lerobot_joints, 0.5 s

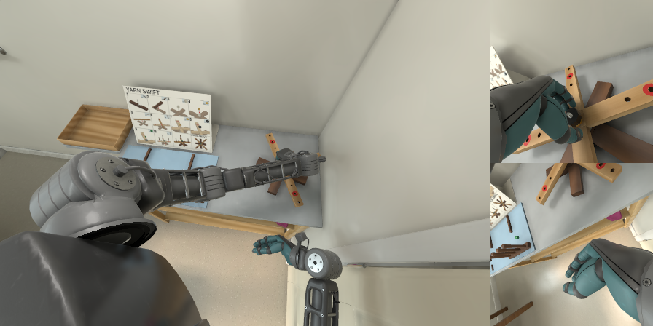R joints 14 14 -49 99 60 -88 54, 252 79 172, -87 36 -33, 46 37 -80, 10, tips 15 34 125, 21 59 125, 4 59 125, -12 60 122. L joints 24 11 -22 68 -18 -96 102, 557 326 91, 0 1 -100, -4 -100 -1, 42, tips 15 -18 124, 24 -75 125, 6 -76 125, -10 -40 66. Torso joints 553. Base. Head 61 62. Camera 192 56 878, 23 41 -88, 87 -49 0
{"right_j1.pos": 13.7, "right_j2.pos": 14.2, "right_j3.pos": -48.8, "right_j4.pos": 98.8, "right_j5.pos": 60.2, "right_j6.pos": -88.3, "right_j7.pos": 54.4, "right_grip.pos": 10, "right_thumb_x.pos": 15.1, "right_thumb_y.pos": 34.4, "right_thumb_z.pos": 124.6, "right_index_x.pos": 20.8, "right_index_y.pos": 59.4, "right_index_z.pos": 125.3, "right_middle_x.pos": 4.0, "right_middle_y.pos": 59.4, "right_middle_z.pos": 125.2, "right_ring_x.pos": -12.5, "right_ring_y.pos": 60.3, "right_ring_z.pos": 121.9, "left_j1.pos": 24.3, "left_j2.pos": 11.5, "left_j3.pos": -21.6, "left_j4.pos": 68.4, "left_j5.pos": -18.1, "left_j6.pos": -96.4, "left_j7.pos": 101.7, "left_grip.pos": 44, "left_thumb_x.pos": 14.9, "left_thumb_y.pos": -18.3, "left_thumb_z.pos": 124.1, "left_index_x.pos": 23.9, "left_index_y.pos": -75.5, "left_index_z.pos": 125.5, "left_middle_x.pos": 6.1, "left_middle_y.pos": -75.8, "left_middle_z.pos": 125.1, "left_ring_x.pos": -9.9, "left_ring_y.pos": -40.2, "left_ring_z.pos": 65.8, "t1.pos": 553.0, "forward.pos": 0.0, "left.pos": 0.0, "turn_left.pos": 0.0, "pan.pos": 60.6, "tilt.pos": 61.9}

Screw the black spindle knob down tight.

{"right_j1.pos": 13.7, "right_j2.pos": 14.2, "right_j3.pos": -48.8, "right_j4.pos": 98.9, "right_j5.pos": 60.3, "right_j6.pos": -88.3, "right_j7.pos": 54.4, "right_grip.pos": 10, "right_thumb_x.pos": 15.1, "right_thumb_y.pos": 34.1, "right_thumb_z.pos": 123.9, "right_index_x.pos": 20.8, "right_index_y.pos": 59.6, "right_index_z.pos": 125.4, "right_middle_x.pos": 4.0, "right_middle_y.pos": 59.0, "right_middle_z.pos": 124.8, "right_ring_x.pos": -12.5, "right_ring_y.pos": 60.3, "right_ring_z.pos": 122.0, "left_j1.pos": 24.2, "left_j2.pos": 11.5, "left_j3.pos": -21.5, "left_j4.pos": 68.5, "left_j5.pos": -18.1, "left_j6.pos": -96.6, "left_j7.pos": 101.8, "left_grip.pos": 31, "left_thumb_x.pos": 15.0, "left_thumb_y.pos": -24.5, "left_thumb_z.pos": 124.1, "left_index_x.pos": 24.0, "left_index_y.pos": -65.1, "left_index_z.pos": 125.5, "left_middle_x.pos": 6.1, "left_middle_y.pos": -73.3, "left_middle_z.pos": 125.3, "left_ring_x.pos": -9.9, "left_ring_y.pos": -40.2, "left_ring_z.pos": 65.9, "t1.pos": 553.0, "forward.pos": 0.0, "left.pos": 0.1, "turn_left.pos": 0.0, "pan.pos": 60.5, "tilt.pos": 61.9}
